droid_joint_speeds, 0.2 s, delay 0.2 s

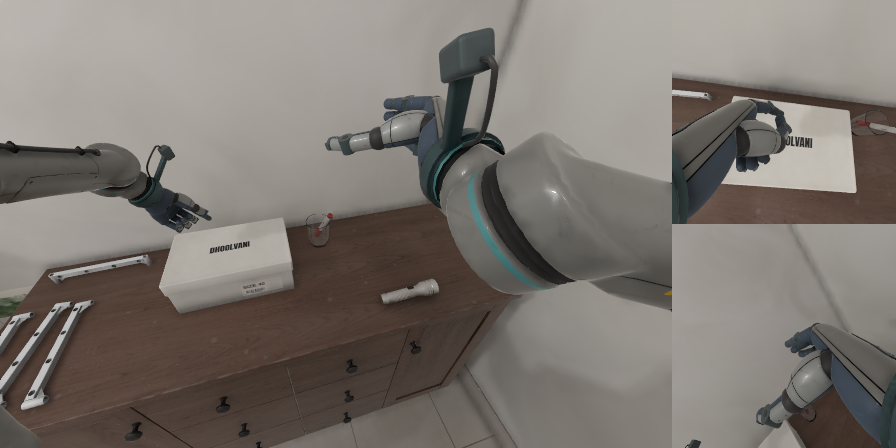R joints 145 46 83 128 40 68 -40, 459 47 520, 49 85 -22, 87 -47 13, 93, tips 15 -10 122, 21 103 119, 4 105 123, -13 105 119, -28 101 98. L joints 163 33 -20 87 14 -54 48, 555 428 224, 14 -69 -71, -55 -65 53, 0, tips 33 -78 94, 29 -110 115, 5 -29 74, -8 -26 69, -19 -29 64. Torso joints 758. Camera 133 18 625, 76 16 -63, 21 -98 0

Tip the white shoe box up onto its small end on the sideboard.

[0.00, 0.01, 0.00, 0.00, 0.00, 0.00, 0.00, 0.00, 0.000, 0.000, 0.000, 0.000, 0.000, 0.000, 0.000, 0.000, 0.000, 0.000, 0.000, 0.000, 0.000, 0.000, 0.000, 0.03, 0.01, -0.38, -0.18, 0.19, -0.63, 0.48, 1.00, 0.000, 0.000, 0.000, 0.000, 0.000, 0.000, 0.000, 0.000, 0.000, 0.000, 0.000, 0.000, 0.000, 0.000, 0.000, 0.000]
